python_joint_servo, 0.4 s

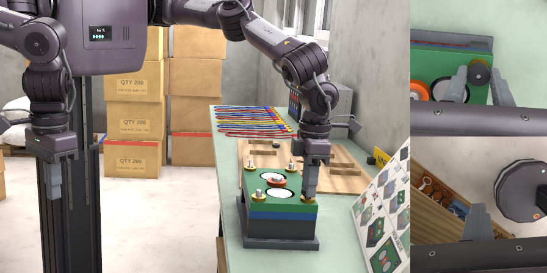R joints 102 71 -120 122 -72 -6 49, 369 -301 167, 0 0 -100, -100 0 0, 0. L joints 87 2 -126 30 -67 29 -12, 653 155 139, 0 0 -100, 68 -73 0, 31. Torso joints 846. Base. Camera 1102 -676 491, -66 71 -26, 73 69 3
right.servo_j([1.789, 1.239, -2.099, 2.129, -1.253, -0.113, 0.849])
right.gripper.move(0.000)
left.servo_j([1.524, 0.030, -2.206, 0.516, -1.172, 0.513, -0.208])
left.gripper.move(0.031)
torso.move(0.846)
base.move(0.000, 0.000, 0.000)

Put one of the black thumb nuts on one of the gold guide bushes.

right.servo_j([1.789, 1.238, -2.099, 2.128, -1.253, -0.112, 0.849])
left.servo_j([1.520, 0.022, -2.213, 0.504, -1.171, 0.521, -0.210])
left.gripper.move(0.042)
